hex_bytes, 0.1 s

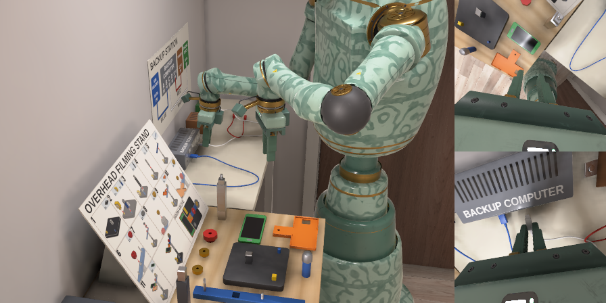R -79 797 1568, -11 99 2, 21 1 98, 11. L 96 639 1191, 0 100 0, -19 0 98, 28. Base. Camera 846, -1 47 88, 100 1 0

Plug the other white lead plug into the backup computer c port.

8157CF848800800800F21800800800800800800BDF800800800
